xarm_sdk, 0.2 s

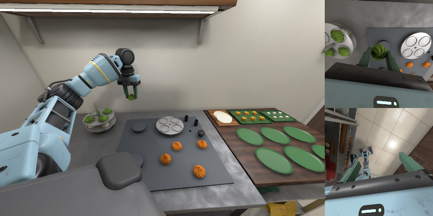R 314 -386 1153, 0 0 -100, 0 -100 0, 110. L 420 609 1045, 0 -1 -100, 65 -76 1, 41. Base. Head 49 32. Camera 180 68 1313, 56 64 -52, 75 -66 0
right.set_servo_cartesian([314.0, -385.9, 1153.2, -180.0, 0.0, 0.0])
right.set_gripper_position(850)
left.set_servo_cartesian([419.8, 608.6, 1044.8, 179.6, 0.3, 40.4])
left.set_gripper_position(317)
base.move(0.0, 0.0, 0.0)
head.move(48.8, 31.6)

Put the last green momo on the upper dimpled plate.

right.set_servo_cartesian([314.0, -385.9, 1153.3, -180.0, 0.0, 0.0])
left.set_servo_cartesian([412.1, 649.8, 1058.8, 180.1, 0.4, 43.9])
left.set_gripper_position(308)
base.move(-0.1, 0.1, 0.0)
